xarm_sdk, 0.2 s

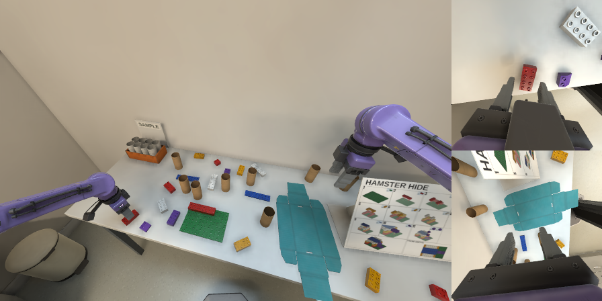R 442 -378 307, 0 0 -100, -97 26 0, 51. L 468 423 55, 0 0 -100, -59 -80 0, 51. Base. Camera 133 -2 719, 74 -2 -68, -3 -100 0
right.set_servo_cartesian([442.4, -377.5, 307.4, -180.0, 0.1, -105.1])
right.set_gripper_position(465)
left.set_servo_cartesian([468.4, 423.0, 54.7, 179.9, 0.0, -36.5])
left.set_gripper_position(459)
base.move(0.0, 0.0, 0.0)

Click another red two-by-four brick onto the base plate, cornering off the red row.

right.set_servo_cartesian([442.4, -377.3, 307.2, -180.0, 0.0, -105.1])
left.set_servo_cartesian([467.4, 422.0, 50.5, 179.9, 0.0, -36.5])
